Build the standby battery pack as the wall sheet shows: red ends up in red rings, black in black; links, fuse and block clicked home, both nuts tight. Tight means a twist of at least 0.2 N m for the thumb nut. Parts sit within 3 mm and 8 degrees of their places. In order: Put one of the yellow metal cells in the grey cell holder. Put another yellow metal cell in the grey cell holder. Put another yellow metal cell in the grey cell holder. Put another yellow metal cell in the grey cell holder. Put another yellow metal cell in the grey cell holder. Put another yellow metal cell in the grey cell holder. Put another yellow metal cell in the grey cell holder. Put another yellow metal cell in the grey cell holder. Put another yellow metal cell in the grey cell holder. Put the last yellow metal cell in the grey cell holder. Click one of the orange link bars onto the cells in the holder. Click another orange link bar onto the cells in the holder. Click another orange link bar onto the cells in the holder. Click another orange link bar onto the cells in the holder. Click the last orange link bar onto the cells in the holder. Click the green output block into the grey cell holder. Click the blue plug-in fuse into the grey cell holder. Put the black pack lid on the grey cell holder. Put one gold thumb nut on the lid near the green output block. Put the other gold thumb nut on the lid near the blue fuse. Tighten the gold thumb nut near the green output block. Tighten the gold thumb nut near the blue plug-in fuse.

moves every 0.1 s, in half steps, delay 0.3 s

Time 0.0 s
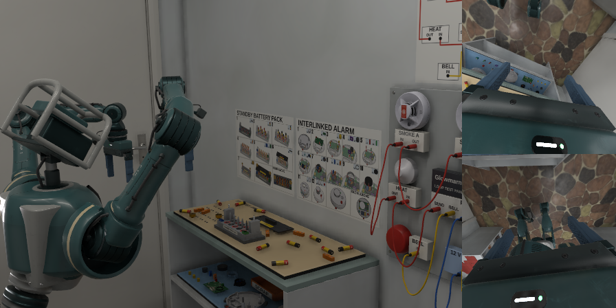C511 R462579612500600500567500426110e472544541 L407603680499600500433500574110e332552682

hold
R500496500 L500496500
R500486500e500486500 L500486500e500486500
R500472500e500470500 L500470500e500470500
R500458500e500458500 L500458500e500458500
R500448500e499456501 L500448500e500454497
R500448500e499456501 L500448500e500454497
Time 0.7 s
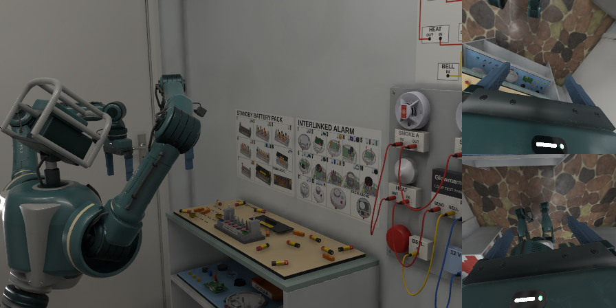C511 R462577612499600500567500426110e472543541 L407601680499600500433500574110e332551682

R500454500e499456501 L500454500e500456500
R500458500e500456500 L500458500e500458500
R500458500e500458500 L500458500e500458500
R500458500e500458500 L500458500e500458500
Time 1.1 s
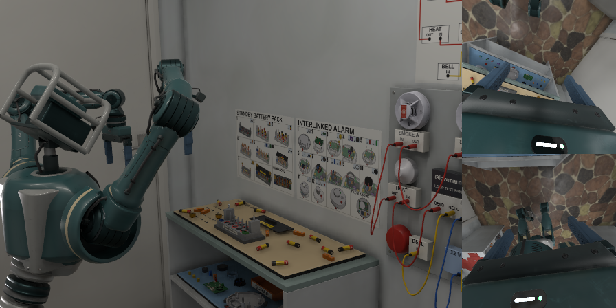C511 R462568612500600500567500426110e472534541 L407592680499600500433500574110e332542681

R500456500e500458500 L500456500e500458500
R500458500e500458500 L500460500e500458500
R500460500e500458500 L500462500e500458500
R500460500e500458500 L500460500e500458500
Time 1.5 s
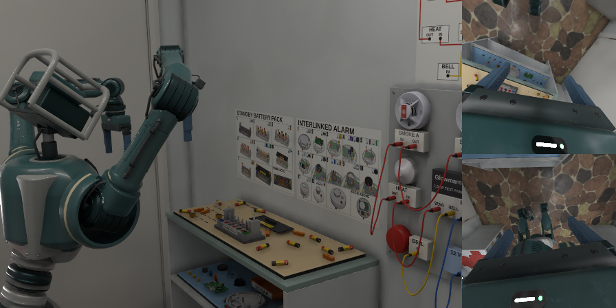C511 R462559612500600500567500426110e471525541 L407583680499600500433500574110e332533681

R500460500e501458499 L500458500e500458500
R500468500e503460497 L500466500e500460503
R500482500e503470497 L500482500e499472504
hold
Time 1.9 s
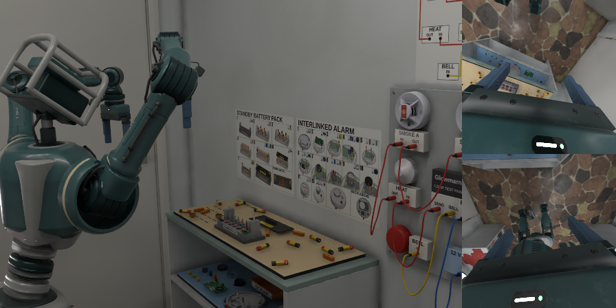C511 R462550612500600500567500426110e471516541 L407574680499600500433500574110e332524681

hold
hold
hold
hold
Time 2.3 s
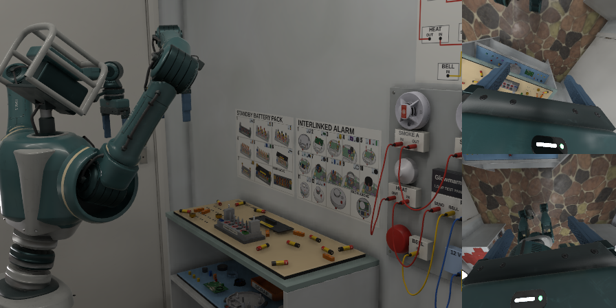C511 R462546612500600500567500426110e472510541 L406570680499600500433500574110e332518682

hold
L503500503501500499500
L504502510503498494500
L509504517506498491500
L511504525507496487500
L516504532510496484500e484504499
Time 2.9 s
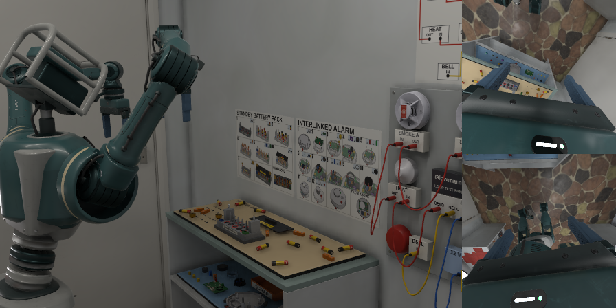C511 R462546612500600500567500426110e472510541 L407570681500600500433500574110e332518682

L519506541511496480500e480506497
L521504547514496477500e477508497
L523504554515496473500e475512500
L524500561518496470500e470514502
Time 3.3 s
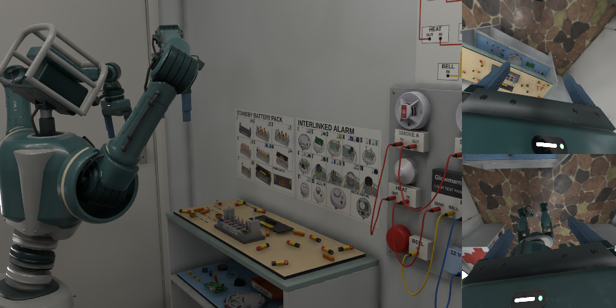C511 R462545612500600500567500426110e472510541 L410571686510599506431502572110e329519682

L526498565521498467500e469518503
L527492566524500465500e467520502
L527488566525502463500e465522502
L526484565527504462500e465524502
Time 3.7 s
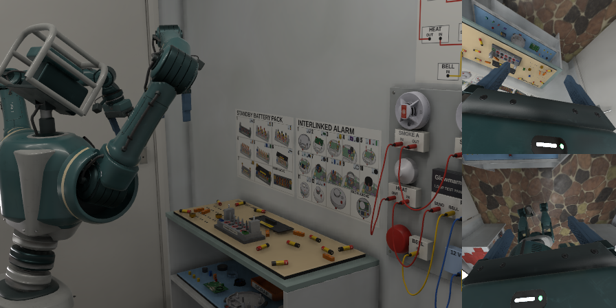C511 R462545612500600500567500426110e472510541 L414572698529594518430508571110e324522682

L526480562528508460500e463528503
L526476554530512459500e463532503
L524472544532516459500e463536503
L523468531534520457500e463538503
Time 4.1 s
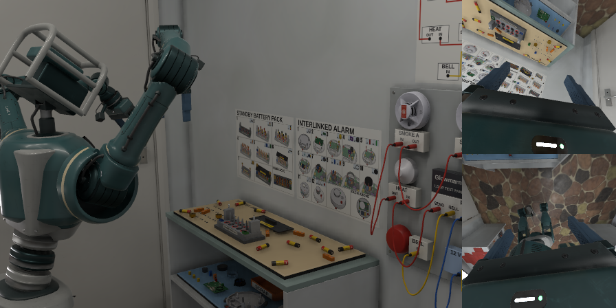C511 R462545612500600500567500426110e472510541 L420569711553578533435513575110e318526683

L523464517534524457500e465542504
L518458504535528456500e465546504
L511450497538532456500e465554504
L500442492542532455500e463562506
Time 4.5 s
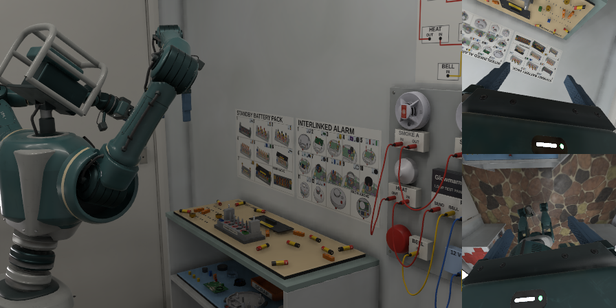C511 R462545612500600500567500426110e472510541 L425563719577550539449512585110e310533683

L489440492546528456500e466568506
L482442487549526462500
L482452482551528466500
L484464470552528470500e489574514
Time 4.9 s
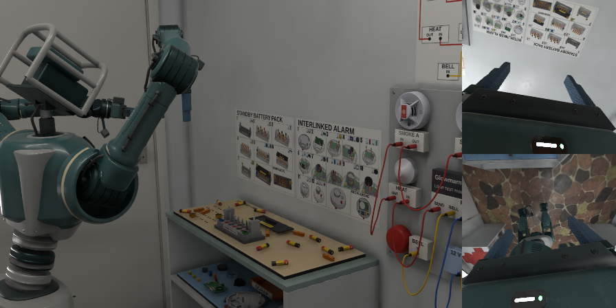C511 R462545612499600500567500426110e472510541 L427553718595513528472499596110e303544684

L491482455552530476500e497572517
L498500439554534480500e509572523
L507518428554538486500e520566525
L511534418555542490500e528562528
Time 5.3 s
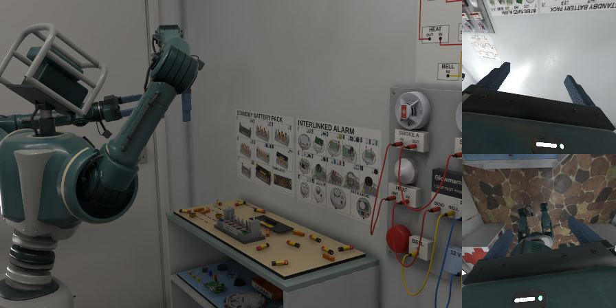C511 R462545612500600500567500426110e472510541 L423544713598483507488469594110e298558686

Re499498501 L515552411555542495500e535554530
L515566408558544501500e540542531
L518578405559546505500e550534532
L517592412559546511500e551528531
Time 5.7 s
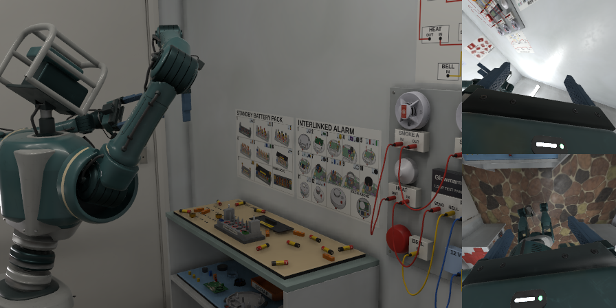C511 R462545612500600500567500426110e472510541 L425548697593477471508435576110e302572691

L514600421559544514500e555524529
L510604433559542517500e557512528
L507606448559540520500e558504527
L503606463562538522500e562496525
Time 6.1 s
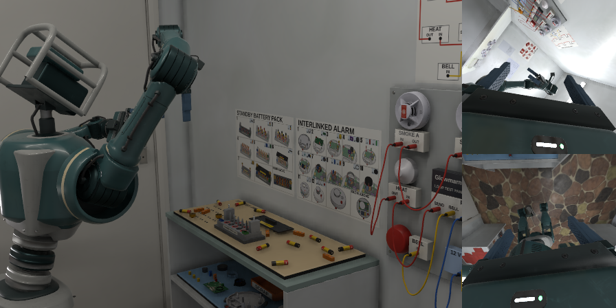C511 R462545612500600500567500426110e472510541 L428565678578501437530412536110e311580697

L498602479561536524500e560490522
L496596496561532524500e559482520
L492586511560528525500e552480515
L492576525560524525500e550478512
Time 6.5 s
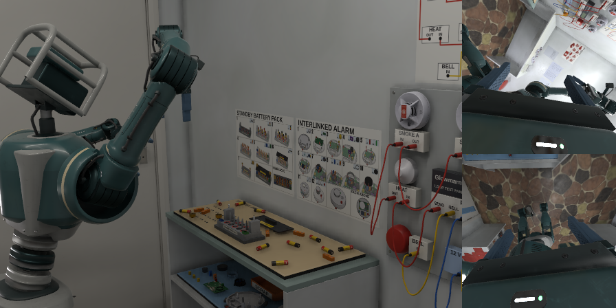C511 R462545612500600500567500426110e472510541 L428585669557535426545411492110e324581703

L490564535557520525500e548470511
L492552542552516524500e545470508
L492538548551514522500e540472505
L492526551547512521500e535474504
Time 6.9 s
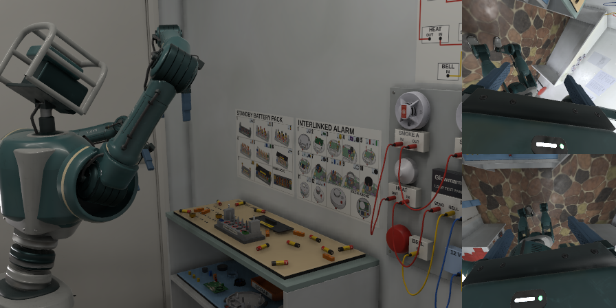C511 R462545612500600500567500426110e472509540 L426605672530576443552437443110e335578706

L493520550543508517500e533474501
L495512545538506515500e528474500
L493504541534504514500e520476500
L495498537528504511500
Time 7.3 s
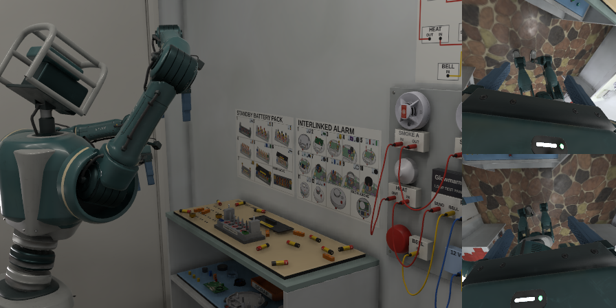C511 R462545612500600500567500426110e472510541 L424612682512595471553469421110e343572708

L496498530523502508500
L497500523516502507500
L500498514510500504500
L500498506
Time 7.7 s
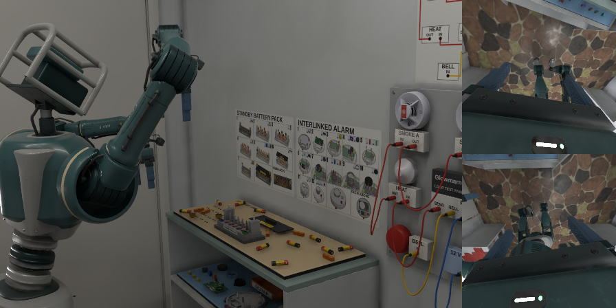C511 R462545612500600500567500426110e472510541 L423613691503600493552493415110e348567708

L499500501
hold
hold
hold
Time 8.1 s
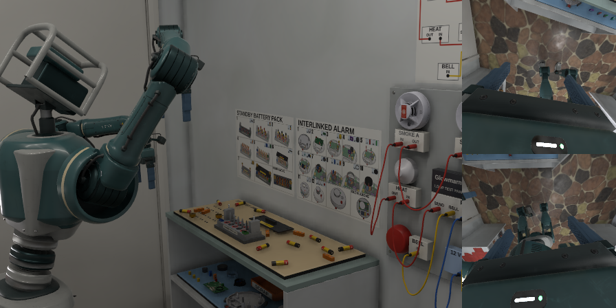C511 R462545612500600500567500426110e472510541 L423612693500600500552500414110e350566708

B502501499
B510505496
B521511491
B532518485
B541523481
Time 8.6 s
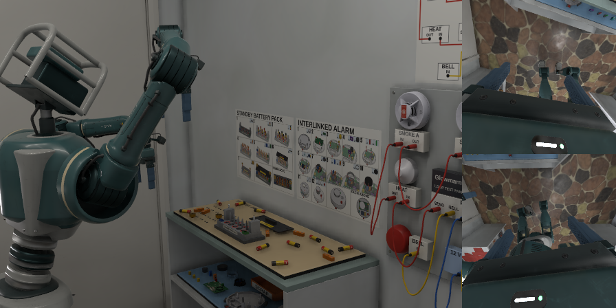C511 R462545612500600500567500426110e472510541 L423612694500600500552500414110e350566708

B549527477
B555529475
B559531473
B560531472
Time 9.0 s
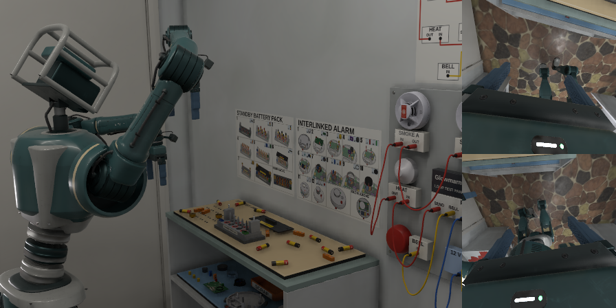C511 R468545623500600500563500423110e475510550 L434612707500600500548500412110e359566722

B559531473
B556530474
B551527477
B544523479
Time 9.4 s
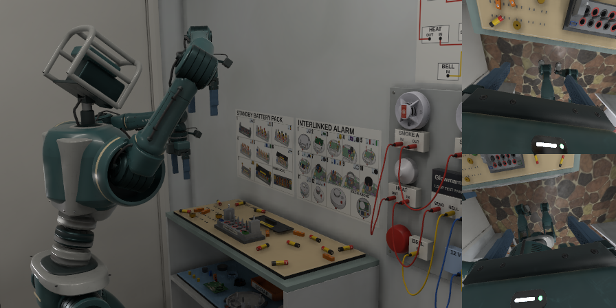C511 R482545642500600500557500418110e482510568 L454613728500600499541499409110e380566748

B535519484
B525514488
B514508493
hold
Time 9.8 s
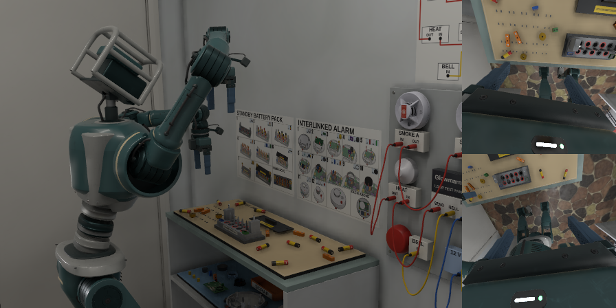C511 R494546657499600500552500414110e489510584 L471613745500600499535499406110e400566771

hold
hold
hold
hold
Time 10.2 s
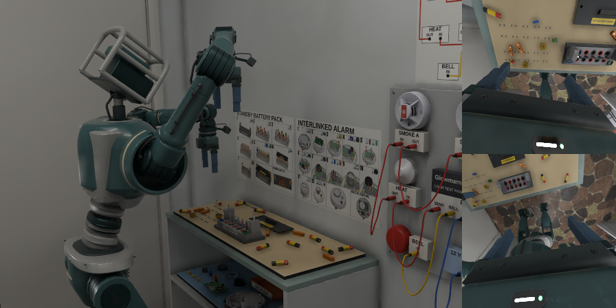C511 R497546661499600500550500413110e492510589 L476613749500600499533499406110e407566778

hold
hold
R506504494500502504500 L505502508502498497500
R512512489499504509460 L512504518504496493460
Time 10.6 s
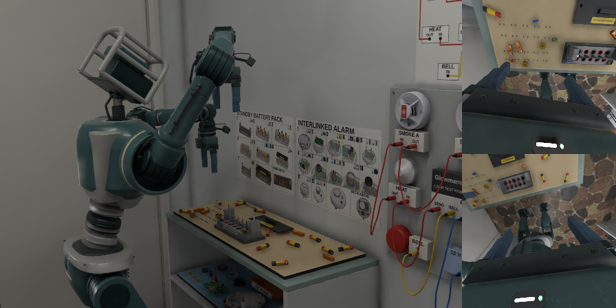C511 R497545661500600500550500414110e492510589 L476613748500600499533499406110e407566778

R525526480498508518460 L523512534510490488460
R536542471496510524460 L535520549515486481460
R547566461495514530460e542542472 L545534567519482474460
R553582455493516533460e544552469 L555546581522480469460
R555594452492516535460e547560471 L558556587523478465460
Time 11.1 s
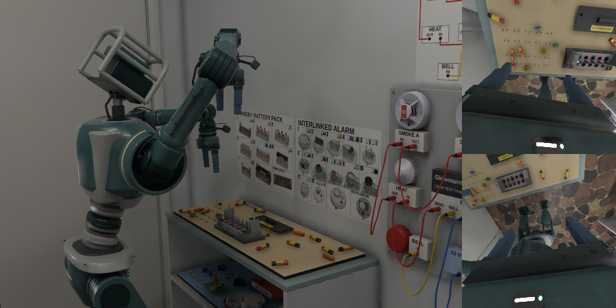C511 R499548658493600499548503412097e495512587 L478614752505600503536501407101e406566778

R555600452490516534460e548562476 L560566588521480464460
R554606454490514534464e545562482 L554576582520482465460
R551608457489514531500e541562491 L548582574516484468500
R549612460489512528500e539562499 L539580558513486473500
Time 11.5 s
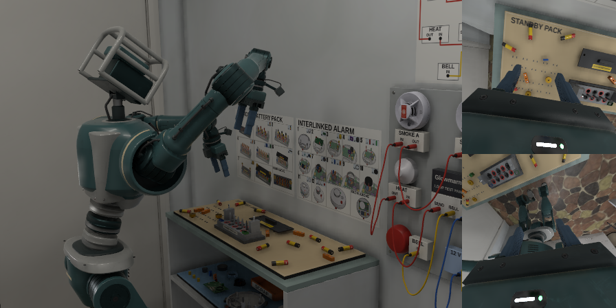C511 R509564650470595497537508407061e504523581 L489623767524595519549505413065e404571779

R545614463489512528500e542574501 L528576542510490478500
R543616463490510527500 L519566526507494485500
R542620465489510524500 L512556515504496491500
R536622471491508521500e534580517 L506538509
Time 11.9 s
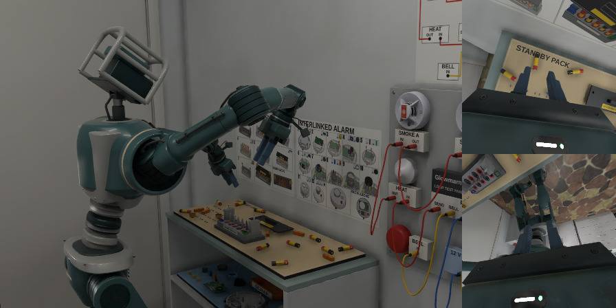C511 R520587641448585494525508404025e513536579 L499639783540585534560503420029e404579778

R531624475491506518500 L502524504
R527626477492506516500 L502510501501500498500
R525624480493506515500e522584536
R519614486495504511500
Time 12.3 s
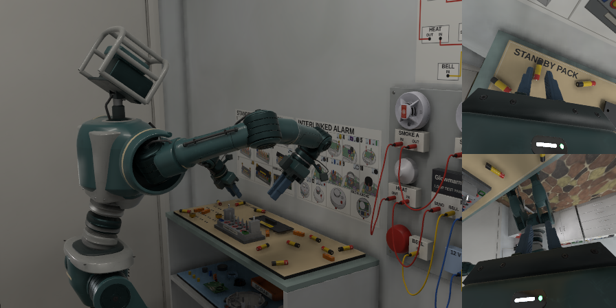C511 R528608634434575492517505402025e521552581 L502650786546581538563501422025e405585778

R512600489497502508500
R506580494498502503500
R505564496499502502500
R504542498499500502500
